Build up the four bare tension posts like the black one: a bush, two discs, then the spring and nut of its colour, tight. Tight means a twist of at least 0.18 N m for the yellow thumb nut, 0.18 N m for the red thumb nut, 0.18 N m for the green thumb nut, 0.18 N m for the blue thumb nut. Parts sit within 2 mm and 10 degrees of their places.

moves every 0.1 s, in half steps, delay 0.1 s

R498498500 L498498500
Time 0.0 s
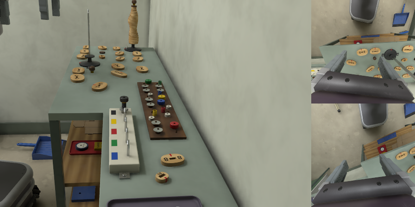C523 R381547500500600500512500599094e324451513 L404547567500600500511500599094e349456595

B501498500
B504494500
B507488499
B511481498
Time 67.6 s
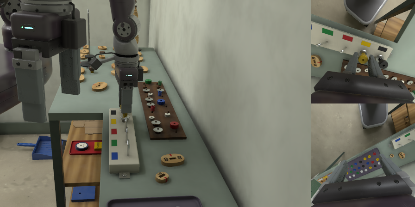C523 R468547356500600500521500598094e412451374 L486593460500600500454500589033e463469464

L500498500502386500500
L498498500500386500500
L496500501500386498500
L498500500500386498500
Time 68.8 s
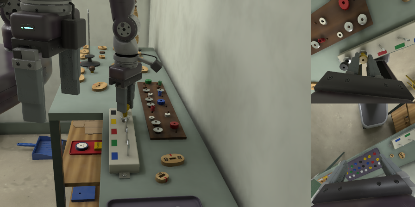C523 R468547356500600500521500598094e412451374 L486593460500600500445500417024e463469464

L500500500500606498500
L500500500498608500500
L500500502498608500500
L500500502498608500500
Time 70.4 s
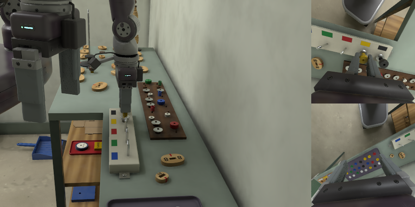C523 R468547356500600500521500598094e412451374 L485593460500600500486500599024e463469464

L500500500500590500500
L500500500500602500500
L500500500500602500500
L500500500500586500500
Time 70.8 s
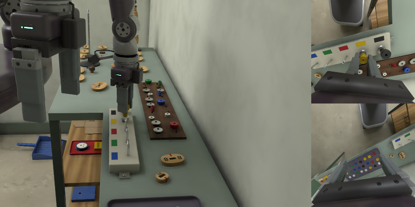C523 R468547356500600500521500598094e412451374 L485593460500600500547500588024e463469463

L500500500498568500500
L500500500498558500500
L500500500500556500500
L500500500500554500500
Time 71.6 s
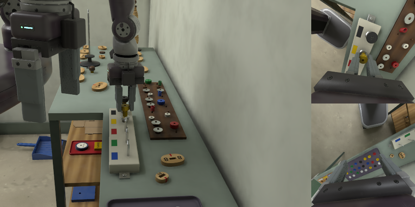C523 R468547356500600500521500598094e412451374 L486593460500600500597500523024e463469463

L500500500498554500500
L500500500500556500500
L500500500500556500500
L500500500500554500500
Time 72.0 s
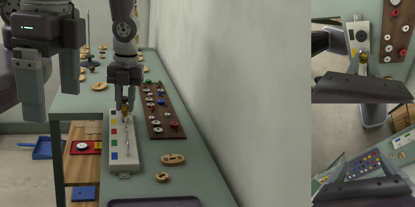C523 R468547356500600500521500598094e412451374 L486593460500600500598500478024e463469464

L500498500500554500500
L500500500500556500500
L500498500500480500500
hold
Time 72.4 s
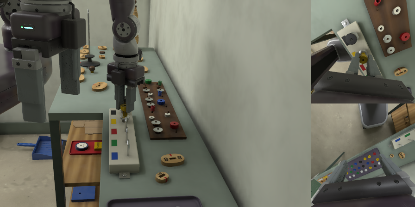C523 R468547356500600500521500598094e412451374 L486593460500600500585500447024e463469464

hold
hold
hold
L498498500500512500500
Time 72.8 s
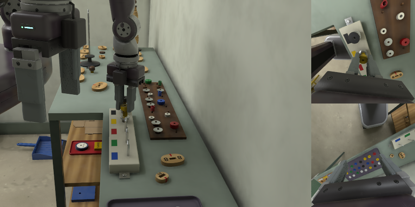C523 R468547357500600500521500598094e412451374 L486593460500600500593500462024e463469464

L498498500500524500500
L498498500500520500500
hold
hold
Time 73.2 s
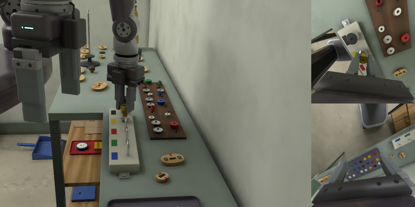C523 R468547356500600500521500598094e412451374 L486593460500600500588500453024e463469464

L498500500500502500512
hold
hold
hold
hold
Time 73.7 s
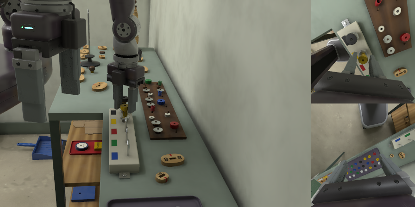C523 R468547356500600500521500598094e412451374 L486593460500600500588500452036e463469464

hold
L498484500
L501472504500494500500
L505466522500462500500
L510468545500426500487
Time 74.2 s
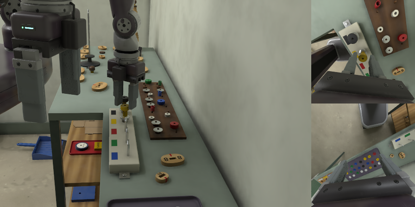C523 R468547356500600500521500598094e412451374 L486588462500600500592500462036e460466465

L516478564500406500500
L520494575500402500500
L521504579500404500500
L521508581502402502500
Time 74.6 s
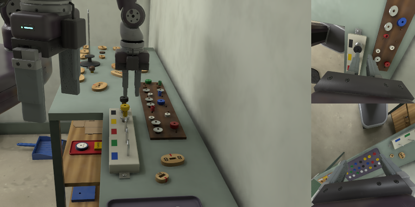C523 R468547356500600500521500598094e412451374 L490586477500600499596500529023e460466475

L521512581502402502500
L521514581502402500500
L521516579502402500500
L521518577502404502500
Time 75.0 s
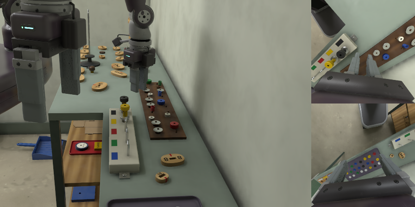C523 R468547357500600500521500598094e412451374 L494589492500600499561501579023e463469482

L521520579502404502500
L521520579502404500500
L521520577502402500500
L517520572502402500500
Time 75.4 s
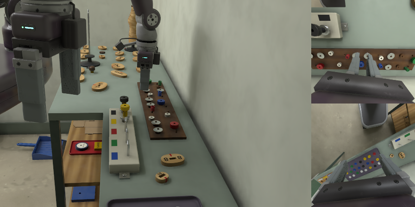C523 R468547357500600500521500598094e412451374 L499593510500600499487501599023e467476495

L516520564502402500500
L514520554502402500500
L511520543502402500500
L509518531502410500500
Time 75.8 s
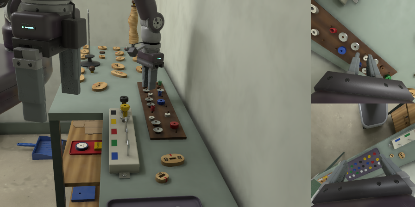C523 R468547357500600500521500598094e412451374 L502598522500600499425501566023e470482502

L503516516502444500500
L499512504
L498506498
L498500498500500500500
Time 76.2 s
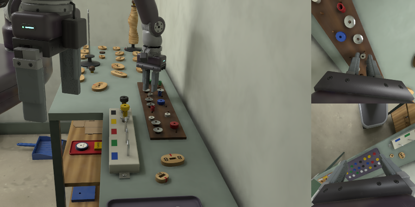C523 R468547357500600500521500598094e412451374 L503601524500600500411500546023e471485504

hold
hold
hold
L500512498
L500526498
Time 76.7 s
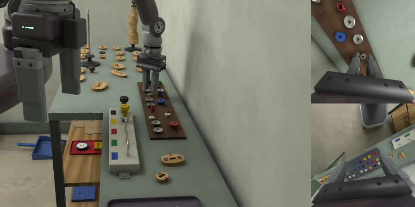C523 R468547357500600500521500598094e412451374 L503602524500600499411500546023e471486504

L498526498
L498516498
L498506498
hold
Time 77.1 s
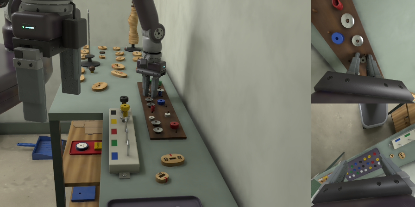C523 R468547357500600500521500598094e412451374 L503606524500600499411500546023e473489505

hold
L498498498502500500490
hold
hold
hold
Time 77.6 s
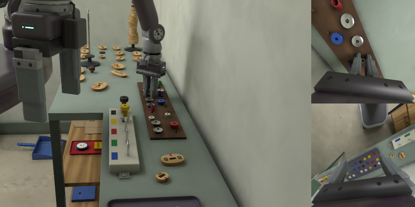C523 R468547357500600500521500598094e412451374 L503606524500600500411500546017e473489505

L498498500
L498498500500500500495
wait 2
L498476498
L497454495500502500500
L491438469500514500500
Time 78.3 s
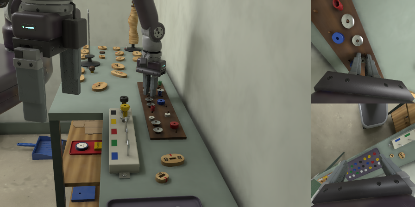C523 R468547357499600500521500598094e412451374 L503602524500600500411500546017e471485504

L482436436500526500500
L477446413500532500500
L477460401498534500500
L476472395498534500500
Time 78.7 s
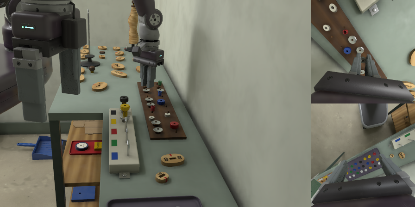C523 R468547357499600500521500598094e412451374 L499591507501600501423500564017e466474492

L474478395498532500500
L473482393498532500500
L473486393498534502500
L473488391498534502500
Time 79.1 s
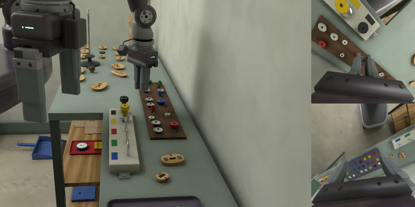C523 R468547357499600500521500598094e412451374 L495587485500600501440499580017e463468479

L476490395498534500500
L473494393498534500500
L473496393496534501500
L476498397496532501500
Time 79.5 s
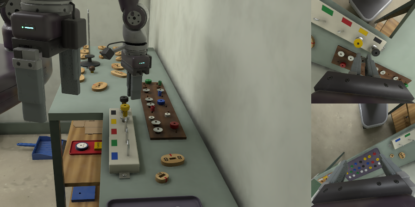C523 R468547356499600500521500598094e412451374 L490586463500600501461499592017e460466466

L478502405498532500500
L479506421498534500500
L483508438498532500500
L490514463498520500500
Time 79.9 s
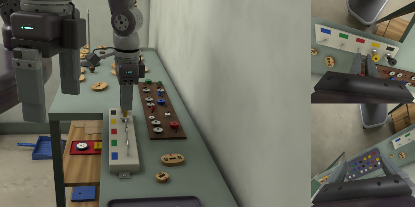C523 R468547356500600500521500598094e412451374 L486587447500600501483499599017e458467456

L497518484
L499512496
L498504500
hold
